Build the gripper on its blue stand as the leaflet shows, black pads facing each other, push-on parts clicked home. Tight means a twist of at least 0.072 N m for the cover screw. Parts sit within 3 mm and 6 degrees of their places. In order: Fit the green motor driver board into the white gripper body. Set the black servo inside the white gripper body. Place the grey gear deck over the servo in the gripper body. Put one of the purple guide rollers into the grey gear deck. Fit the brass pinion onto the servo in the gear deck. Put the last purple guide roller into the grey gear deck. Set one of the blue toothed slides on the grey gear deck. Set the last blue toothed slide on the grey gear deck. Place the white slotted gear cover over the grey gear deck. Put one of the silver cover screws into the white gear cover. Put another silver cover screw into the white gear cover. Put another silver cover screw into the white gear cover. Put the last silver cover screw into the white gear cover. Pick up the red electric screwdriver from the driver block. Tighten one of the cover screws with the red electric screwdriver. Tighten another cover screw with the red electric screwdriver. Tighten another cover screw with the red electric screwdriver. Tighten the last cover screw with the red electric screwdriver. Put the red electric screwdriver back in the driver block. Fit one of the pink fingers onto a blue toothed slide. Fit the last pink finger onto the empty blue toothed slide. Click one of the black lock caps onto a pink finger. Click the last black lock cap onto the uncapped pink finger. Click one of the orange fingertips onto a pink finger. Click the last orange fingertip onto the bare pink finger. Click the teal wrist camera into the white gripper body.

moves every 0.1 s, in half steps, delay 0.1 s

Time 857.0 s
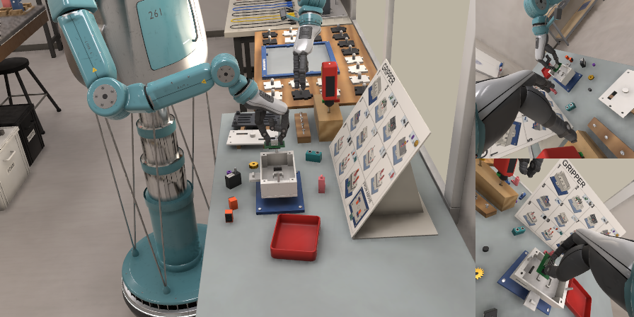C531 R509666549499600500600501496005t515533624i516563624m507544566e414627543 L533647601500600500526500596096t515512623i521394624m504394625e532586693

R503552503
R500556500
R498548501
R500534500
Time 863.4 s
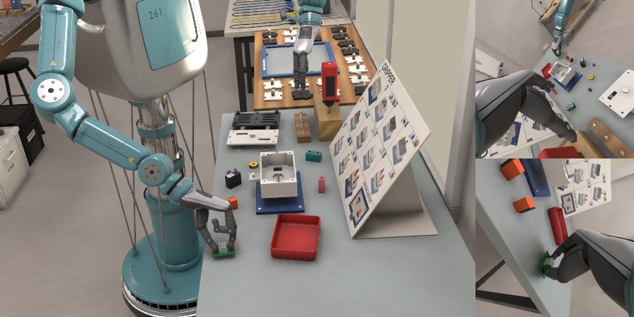C531 R474694483514587452599488508010t515530623i515565625m507545565e386617526 L533647601500600500526500596096t515512623i521394624m504394625e532586693

R502472499507500502500t500496501i500504500m500500502
R504478499516498505500t500495501
R502488499524498509500t500495501i500504500m500497505
R501492496524500509500m500499507
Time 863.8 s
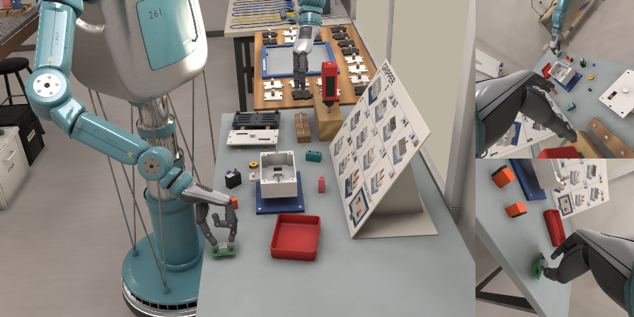C531 R474689484512591459599491508015t515526624i515569625m507544567e389608519 L533647601500600500526500596096t515512623i521394624m504394625e532586693

R498494492521502508500t500498500
R498494492521502508500m500501504
R500492494526502509500
R504492499530500508500
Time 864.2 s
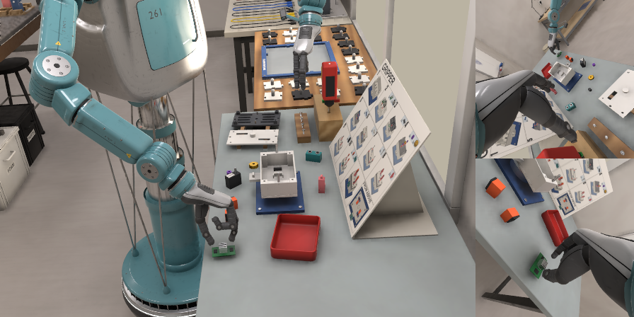C531 R473688483506596474600495506018t515524624i515570625m507543574e395601515 L533647601500600500526500596096t515512623i521394624m504394625e532586693

R504492499530500508500
R503494497525500507500
R501496498521500506500
R501500498516500504500
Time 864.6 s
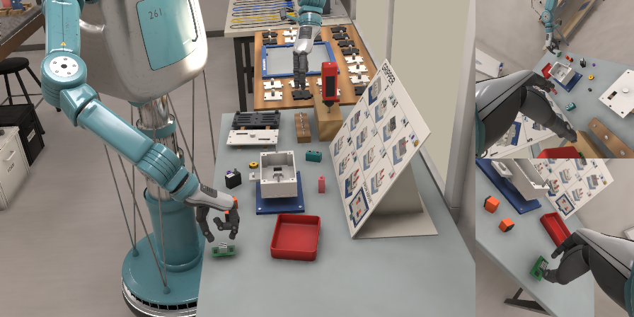C531 R474687483501600494600499506018t515524624i515570625m507543574e400603517 L533647601500600500526500596096t515512623i521394624m504394625e532586693

R501510498509500501500
R500520500
R500516500
R500506500
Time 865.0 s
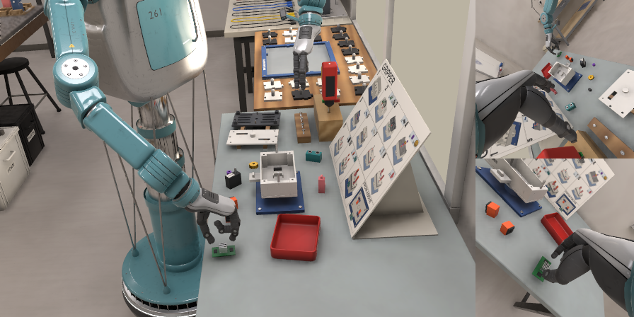C531 R474689483500600500600500506018t515524624i515570625m507543574e404605519 L533647601500600500526500596096t515512623i521394624m504394625e532586693

hold
hold
R499514498
R499526496
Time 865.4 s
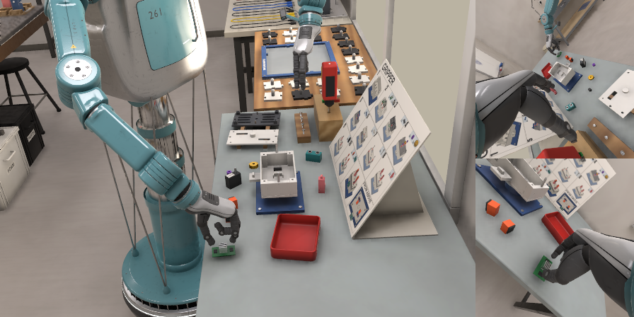C531 R474690483500600500600500506018t515524624i515570625m507543574e406606520 L533647601500600500526500596096t515512623i521394624m504394625e532586693

R500524500
R500514500
hold
hold
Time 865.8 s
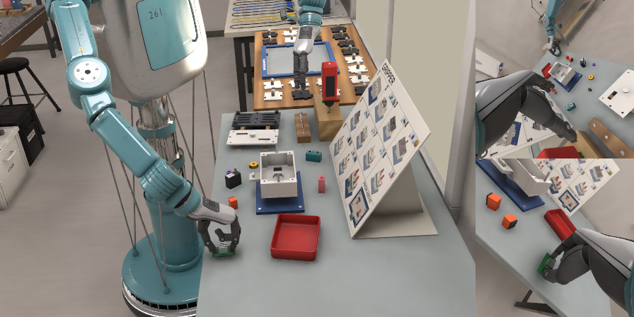C531 R474694482500600500600500506018t515524624i515570625m507543574e410609523 L533647601500600500526500596096t515512623i521394624m504394625e532586693

hold
Rt500505500i500495500
R500500500
Rt500505500i500495500
Rt500504500i500495500
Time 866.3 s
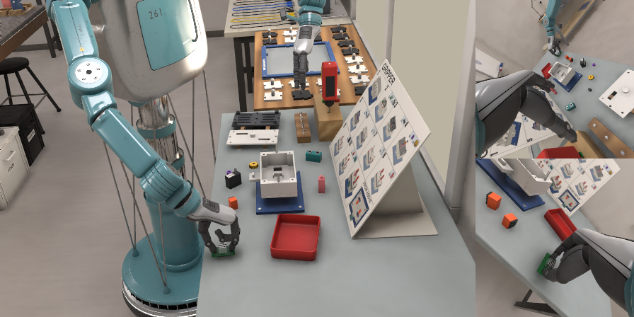C531 R474694482500600500600500506013t515527624i515567626m507543574e410609523 L533647601500600500526500596096t515512623i521394624m504394625e532586693

Rt500504500i500499500
Rt500504500
Rt500502499i500495499
Rt500505498i501491498m500500498
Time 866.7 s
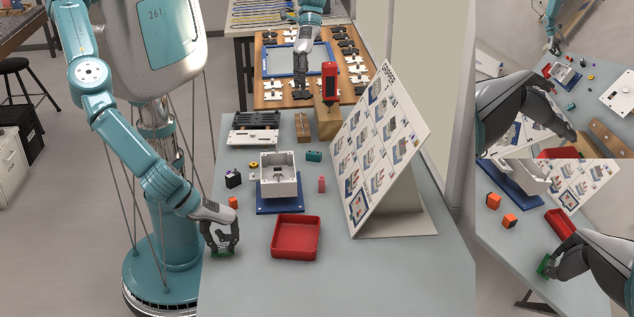C531 R474694482500600500600500506010t515530625i515566626m507543574e410609523 L533647601500600500526500596096t515512623i521394624m504394625e532586693

Rm500500497
Rm500500497
Rm500500497
Rm500500497
Rm500500497
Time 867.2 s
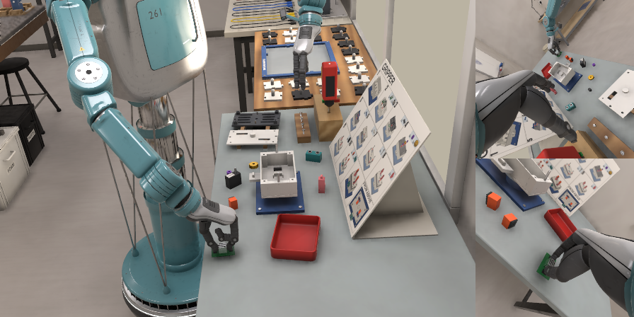C531 R474694482500600500600500506006t515532624i516561625m507544570e410609523 L533647601500600500526500596096t515512623i521394624m504394625e532586693

R502488499m500500497
R502468499
R502450506m500501498
R503442518
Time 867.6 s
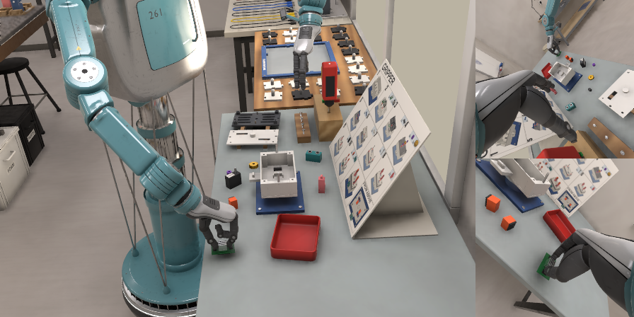C531 R474690482500600500600500506006t515532624i516561625m507544567e403605519 L533647601500600500526500596096t515512623i521394624m504394625e532586693

R509440537500502500500e450448465
R517438562500504500500
R521440583
R529444594502502499500
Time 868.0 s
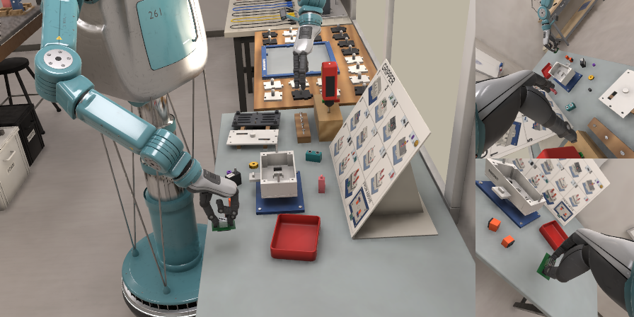C531 R477677492500600499600500504006t515532624i516561625m507545566e394594512 L533647601500600500526500596096t515512623i521394624m504394625e532586693

R534452596502504499500
R540458596502504499500
R545464597502504499500
R548470596502504499500
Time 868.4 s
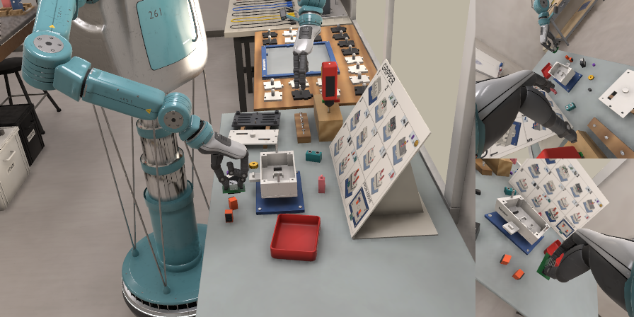C531 R483668510500600499600500502006t515532624i516561625m507545566e394589511 L533647601500600500526500596096t515512623i521394624m504394625e532586693

R552476595502504499500
R557482596502504501500e559516515
R559490589e567516521
R561496582500504500500e569520527
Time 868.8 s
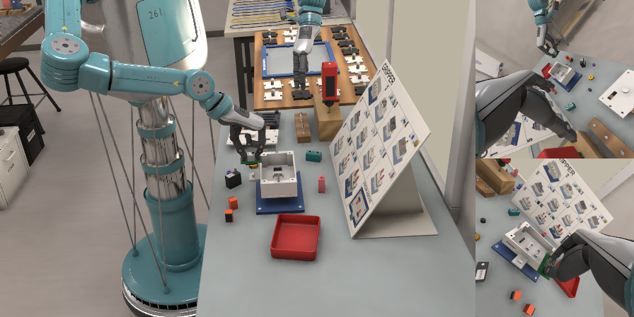C531 R497662533500600500600500499006t515532624i516561625m507545566e408593514 L533647601500600500526500596096t515512623i521394624m504394625e532586693

R555504569
R547514557500502500500
R535524537500502500500
R519534521
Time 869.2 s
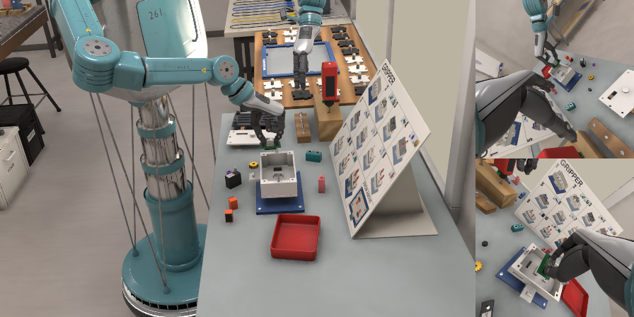C531 R508664546500600500600500497006t515532624i516561625m507545566e419598520 L533647601500600500526500596096t515512623i521394624m504394625e532586693

R507544508
R501556502
R500556500t501504499m500500499
R500546500
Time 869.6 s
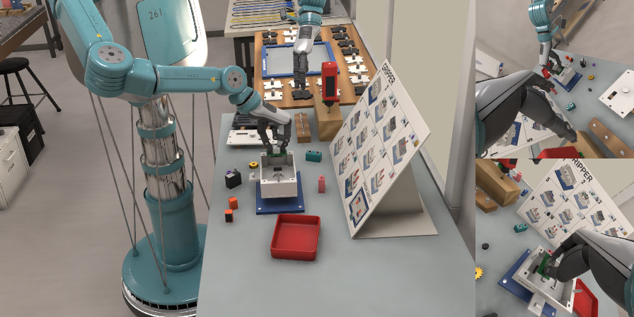C531 R510674548499600500600501497006t515532624i516561625m507545566e421603524 L533647601500600500526500596096t515512623i521394624m504394625e532586693

R500528500
hold
R500502500
hold
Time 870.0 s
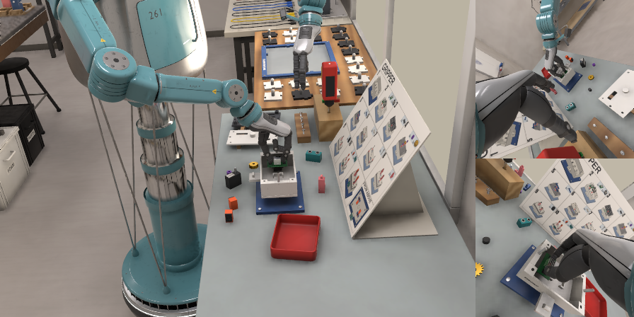C531 R510679548500600500600500497006t516532624i516561625m507545565e421605525 L533647601500600500526500596096t515512623i521394624m504394625e532586693

hold
R499502502501504498500
R499502504503506497500
R499502502503504497500
R500502500
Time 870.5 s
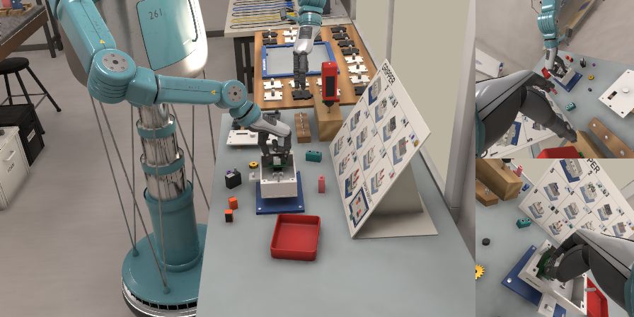C531 R510680549501600502600499494006t516532624i516561625m507545565e420607526 L533647601500600500526500596096t515512623i521394624m504394625e532586693

R500504500
R500504500
R500506500
hold
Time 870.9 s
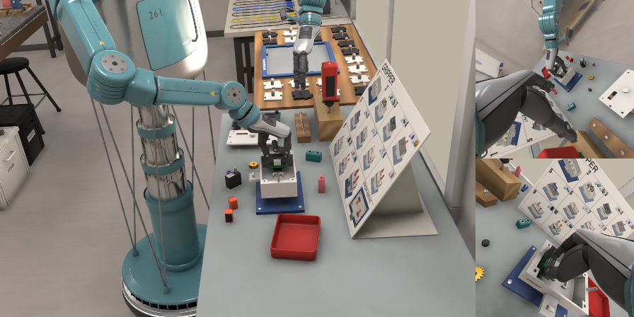C531 R510680549502600502600498494006t516532624i516561625m507545565e420607526 L533647601500600500526500596096t515512623i521394624m504394625e532586693

hold
hold
R500504500t501509498i501491497m500500501
R500508500t502516495i502484494
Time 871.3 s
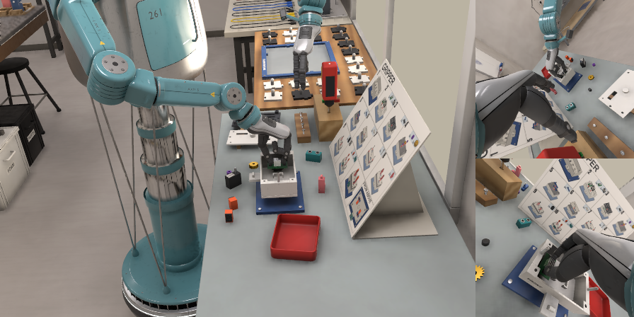C531 R510681548502600502600498494006t516532624i516561625m507545565e420607526 L533647601500600500526500596096t515512623i521394624m504394625e532586693

R500510500t502519494i503482493m500500499
R500508500m500500498
R500508500
R500514500m500500498e505498503
